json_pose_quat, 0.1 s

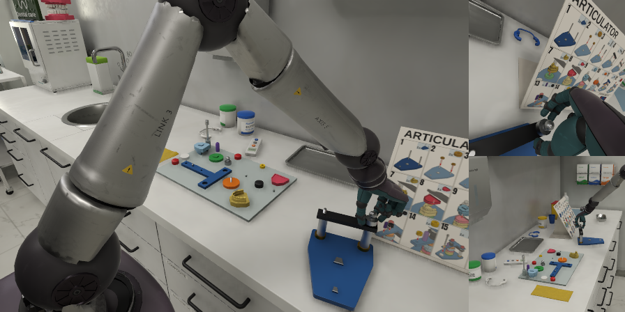R 586 -245 113, -2 0 -100, 88 -47 -2, 35, tips 15 22 124, 24 72 125, 6 73 126, -10 40 66, -22 39 59. Base. Camera -3 -321 549, 68 56 -48, 63 -78 -1
{"arm": {"position": [0.586, -0.245, 0.113], "rotation": [0.005, -0.857, -0.516, 0.008], "gripper": 0.035, "thumb": [0.015, 0.022, 0.124], "index": [0.024, 0.072, 0.125], "middle": [0.006, 0.073, 0.126], "ring": [-0.010, 0.040, 0.066], "little": [-0.022, 0.039, 0.059]}, "base": [0.000, 0.000, 0.000]}

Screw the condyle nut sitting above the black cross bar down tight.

{"arm": {"position": [0.587, -0.248, 0.116], "rotation": [-0.001, -0.719, -0.695, 0.002], "thumb": [0.014, 0.022, 0.124], "middle": [0.006, 0.072, 0.126], "little": [-0.021, 0.039, 0.060]}}
